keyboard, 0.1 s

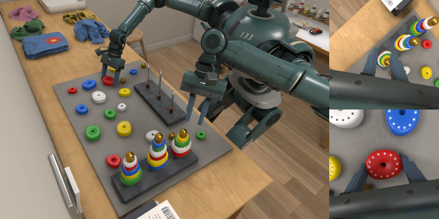R -230 676 900, -23 92 -33, -82 0 58, 67. L 111 445 437, -14 91 -38, -94 0 35, 25. Base. Camera 700, 4 69 72, 100 -6 0

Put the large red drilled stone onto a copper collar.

R> d5 r15 s3 x10
